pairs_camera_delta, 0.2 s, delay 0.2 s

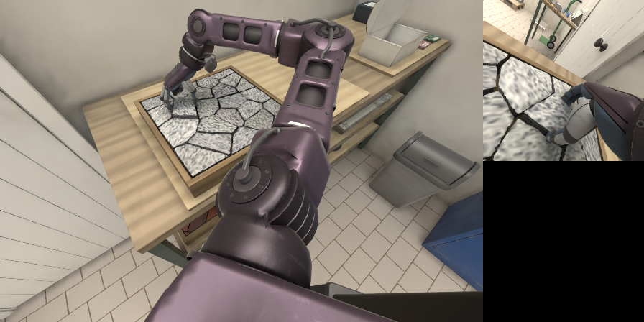R -169 -162 539, 2 60 80, -96 22 -15, 57, tips 12 5 105, 20 75 105, 5 74 105, -9 36 47, -18 35 43. Base. Head -72 54. Camera 427, 0 -59 -81

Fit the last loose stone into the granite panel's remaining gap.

position x=+1 y=-3 z=-4 grip=+23 thumb thumb_x=+0 thumb_y=-17 thumb_z=-1 index index_x=+0 index_y=+12 index_z=+0 middle middle_x=+0 middle_y=+16 middle_z=+0 ring ring_x=+0 ring_y=+0 ring_z=+3 little little_x=+1 little_y=-2 little_z=+2 | base forward=+0 left=+0 turn_left=+0.0
